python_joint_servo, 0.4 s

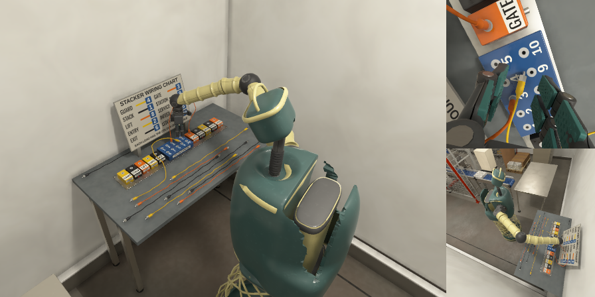R joints 112 41 41 73 -62 -64 -23, 890 -434 973, 0 -1 -100, -67 75 -1, 44. Torso joints 724. Base. Camera -263 829 2212, 42 -65 -63, -83 -55 1
arm.servo_j([1.947, 0.707, 0.720, 1.271, -1.090, -1.123, -0.398])
arm.gripper.move(0.044)
torso.move(0.724)
base.move(0.000, 0.000, 0.000)

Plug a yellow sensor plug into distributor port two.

arm.servo_j([1.938, 0.705, 0.720, 1.267, -1.087, -1.117, -0.401])
arm.gripper.move(0.024)
